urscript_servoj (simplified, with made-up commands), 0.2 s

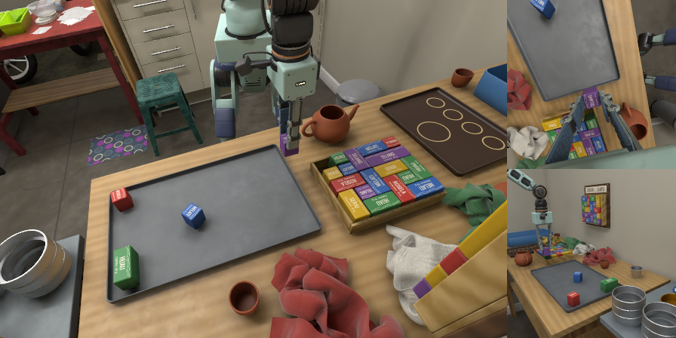R joints -17 30 -7 97 5 53 81, 526 103 939, -1 0 -100, -96 -29 1, 34. Torso joints 336. Camera 982 67 1352, -65 -7 -75, -2 100 -8
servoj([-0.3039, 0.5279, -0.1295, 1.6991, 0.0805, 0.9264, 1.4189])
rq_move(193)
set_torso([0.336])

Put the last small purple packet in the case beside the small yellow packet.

servoj([-0.3564, 0.5711, -0.0869, 1.6386, 0.0656, 0.9389, 1.4972])
rq_move(199)
